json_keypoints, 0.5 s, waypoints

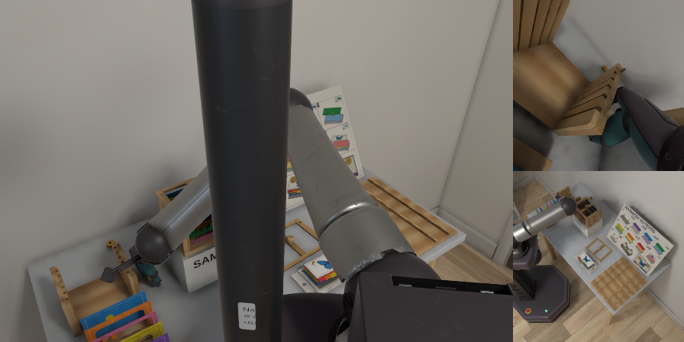R 380 463 17, 10 -10 -99, 71 71 0, 36, tips 15 21 124, 23 71 126, 6 72 125, -10 40 66, -21 39 60. Base. Camera -286 121 811, 81 10 -57, 12 -99 -1
{"arm": {"points": [367.8, 475.0, 135.5, 360.1, 443.3, 16.8, 399.4, 482.7, 16.7], "thumb": [14.6, 21.2, 124.3], "index": [23.3, 71.4, 125.7], "middle": [6.0, 72.1, 125.4], "ring": [-10.0, 40.1, 65.8], "little": [-21.4, 39.0, 59.9]}, "base": [0.0, 0.0, 0.000]}

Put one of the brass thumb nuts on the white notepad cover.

{"arm": {"points": [368.9, 475.1, 135.5, 368.3, 451.7, 16.6, 391.5, 475.1, 16.5], "thumb": [14.7, 32.4, 124.3], "index": [23.7, 61.8, 125.7], "middle": [6.0, 60.1, 125.4], "ring": [-10.2, 40.0, 65.7], "little": [-20.8, 39.0, 58.6]}, "base": [0.0, 0.5, 0.000]}
